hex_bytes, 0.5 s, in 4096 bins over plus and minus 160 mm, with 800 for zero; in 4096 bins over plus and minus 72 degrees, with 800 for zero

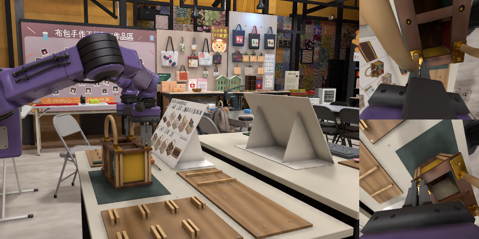R -113 219 1011, 0 100 0, -100 0 -7, 8. L -201 219 1191, 0 100 0, -100 0 -7, 8. Base. Camera 363, 0 14 99, 100 0 0

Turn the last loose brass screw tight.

7FA8078038027FD439D707FD8068018017FC42DC13800800800
